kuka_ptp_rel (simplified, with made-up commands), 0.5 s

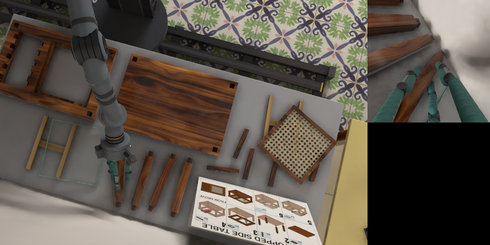R joints -14 -15 92 51 -126 15 -141, 817 303 30, 69 16 -70, 68 17 71, 51. Torso joints 789. Base. Camera 736 532 1350, -15 -4 -99, -27 96 0

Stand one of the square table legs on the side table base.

PTP_REL {A1 -0.28, A2 0.45, A3 -0.03, A4 0.01, A5 0.24, A6 -0.09, A7 -0.18}
GRIP(0.5)
